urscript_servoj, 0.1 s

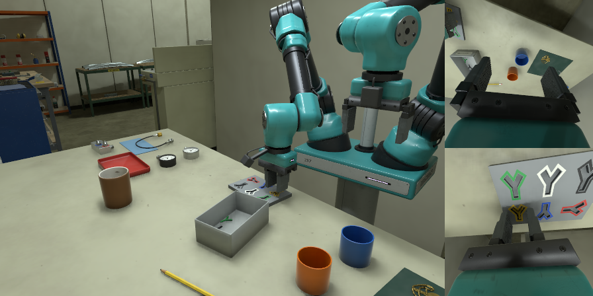R joints -27 47 103 -27 42 -127, 600 1 39, 0 0 -100, -7 -100 0, 30. L joints -13 25 96 -21 66 23, 605 239 245, 0 0 -100, 0 100 0, 94. Camera 1231 455 435, -64 -68 -35, -72 69 -3
servoj([-0.4700, 0.8260, 1.7962, -0.4686, 0.7391, -2.2217]) # right
rq_move(174) # right
servoj([-0.2301, 0.4305, 1.6729, -0.3747, 1.1487, 0.4039]) # left
rq_move(0) # left

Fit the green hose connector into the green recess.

servoj([-0.4791, 0.8128, 1.7238, -0.4275, 0.8173, -2.2858]) # right
